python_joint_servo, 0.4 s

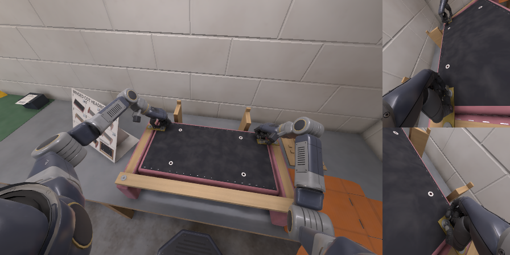R joints 31 38 -23 74 37 -79 -35, 588 -263 158, -1 1 -100, 87 49 0, 6, tips 4 32 106, 19 62 108, 6 43 74, -10 40 66, -21 39 59. L joints 43 68 -79 52 100 -68 -68, 596 251 158, 0 0 -100, -39 92 0, 6, tips 17 -32 106, 18 -62 108, 6 -44 74, -10 -40 66, -21 -39 60. Torso joints 698. Base. Camera 111 14 738, 66 10 -75, 16 -99 0
right.servo_j([0.546, 0.659, -0.410, 1.295, 0.646, -1.380, -0.610])
right.gripper.move(0.006)
right.move_thumb(0.004, 0.032, 0.106)
right.move_index(0.019, 0.062, 0.108)
right.move_middle(0.006, 0.043, 0.074)
right.move_ring(-0.010, 0.040, 0.066)
right.move_little(-0.021, 0.039, 0.059)
left.servo_j([0.759, 1.192, -1.371, 0.900, 1.751, -1.193, -1.190])
left.gripper.move(0.006)
left.move_thumb(0.017, -0.032, 0.106)
left.move_index(0.018, -0.062, 0.108)
left.move_middle(0.006, -0.044, 0.074)
left.move_ring(-0.010, -0.040, 0.066)
left.move_little(-0.021, -0.039, 0.060)
torso.move(0.698)
base.move(0.000, 0.000, 0.000)

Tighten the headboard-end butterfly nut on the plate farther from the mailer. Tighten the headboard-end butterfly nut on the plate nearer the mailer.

right.servo_j([0.555, 0.738, -0.409, 1.166, 0.788, -1.442, -0.870])
right.move_thumb(0.030, 0.034, 0.102)
right.move_index(0.014, 0.065, 0.108)
right.move_ring(-0.010, 0.041, 0.066)
left.servo_j([0.861, 1.164, -1.422, 1.091, 1.607, -1.030, -0.830])
left.gripper.move(0.012)
left.move_thumb(0.017, -0.028, 0.107)
left.move_index(0.018, -0.066, 0.108)
left.move_middle(0.006, -0.044, 0.075)
left.move_little(-0.020, -0.039, 0.060)
